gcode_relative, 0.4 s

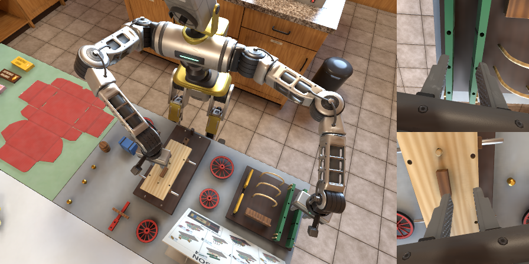R 466 3 142, 0 0 -100, 2 -100 0, 28. L 441 564 100, -1 0 -100, -29 -96 1, 38. Base. Camera 697 235 953, -45 -14 -88, -34 94 2

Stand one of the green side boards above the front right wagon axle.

T1 G91 G1 X-8.9 Y-97.7 Z16.4 A-0.2 B0.0 C21.4 S69.6
T2 G91 G1 X2.3 Y19.6 Z-51.6 A0.1 B-0.2 C8.3 S37.5
